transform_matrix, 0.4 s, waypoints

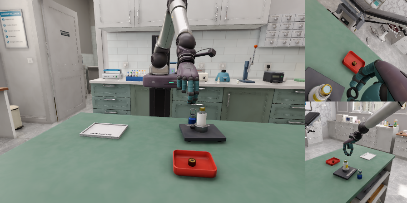R 620 162 990, 0 0 -100, 100 5 0, 20, tips 15 29 124, 24 63 126, 6 64 125, -10 41 60, -21 40 54. Camera 1222 88 1131, -96 -11 -25, -11 99 1
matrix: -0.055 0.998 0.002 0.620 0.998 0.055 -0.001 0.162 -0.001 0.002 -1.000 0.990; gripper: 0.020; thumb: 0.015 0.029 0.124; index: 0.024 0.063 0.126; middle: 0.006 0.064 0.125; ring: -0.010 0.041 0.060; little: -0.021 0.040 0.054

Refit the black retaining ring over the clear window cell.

matrix: -0.070 0.998 -0.001 0.606 0.998 0.070 -0.001 0.210 -0.001 -0.001 -1.000 0.976; gripper: 0.005; thumb: 0.015 0.033 0.123; index: 0.023 0.060 0.125; middle: 0.006 0.061 0.125
